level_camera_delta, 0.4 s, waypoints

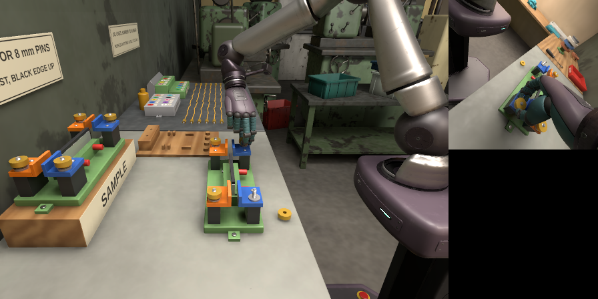R 59 311 708, 0 100 1, 22 1 -97, 22, tips 14 28 124, 24 65 125, 7 65 125, -10 40 60, -21 40 55. Base. Camera 408, 0 44 90, 100 -1 0

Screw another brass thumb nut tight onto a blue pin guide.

R500500500500624500486t502512497i499495499m500495498r500501497l500501498 B499500500
